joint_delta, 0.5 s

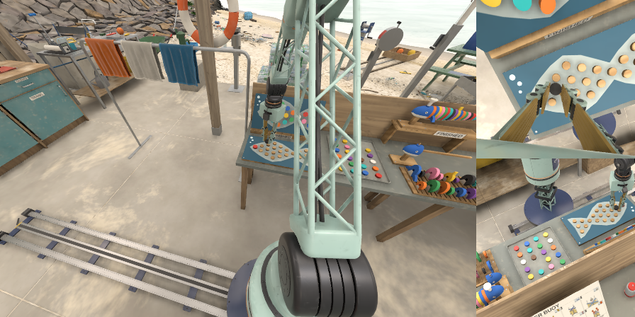R joints 29 44 107 -2 30 44, 682 -371 85, -1 -1 -100, -95 -32 1, 30. Torso joints 163. Base. Camera 51 173 772, 60 -32 -73, -46 -89 0

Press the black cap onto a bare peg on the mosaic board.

R481516497519486502470 B500500500
